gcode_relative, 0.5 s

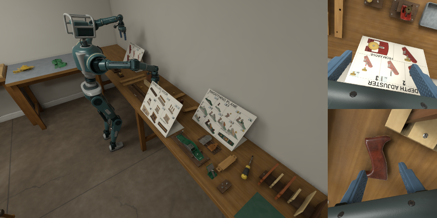R 537 -333 909, 0 0 -100, 80 60 0, 60. L 501 296 1265, 0 0 -100, 0 100 0, 110. Base. Camera -216 -1583 1826, 43 63 -65, 82 -57 0

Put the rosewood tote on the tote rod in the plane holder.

T1 G91 G1 X-14.3 Y9.1 Z-19.6 A0.5 B-0.2 C1.2 S60.4
